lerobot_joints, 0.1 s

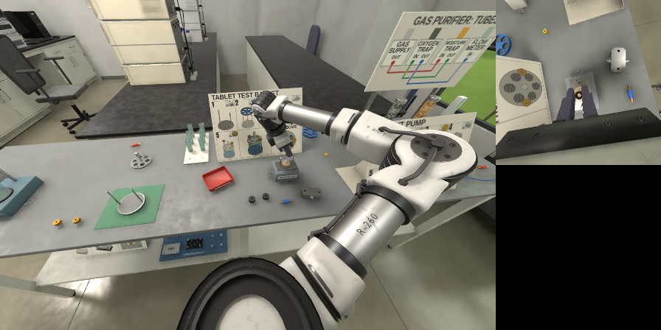R joints 59 110 -92 107 -95 100 126, 737 -140 133, 9 -48 -88, -98 -17 0, 14. Torso joints 600. Base. Camera 251 2 557, 70 2 -72, 3 -100 0
{"j1.pos": 58.5, "j2.pos": 109.7, "j3.pos": -92.1, "j4.pos": 106.7, "j5.pos": -95.0, "j6.pos": 99.8, "j7.pos": 126.1, "grip.pos": 12, "t1.pos": 599.9, "forward.pos": 0.0, "left.pos": 0.0, "turn_left.pos": 0.0}

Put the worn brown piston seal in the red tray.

{"j1.pos": 57.8, "j2.pos": 111.3, "j3.pos": -89.0, "j4.pos": 110.2, "j5.pos": -94.0, "j6.pos": 99.3, "j7.pos": 122.1, "grip.pos": 0, "t1.pos": 599.8, "forward.pos": 0.0, "left.pos": -0.1, "turn_left.pos": 0.0}
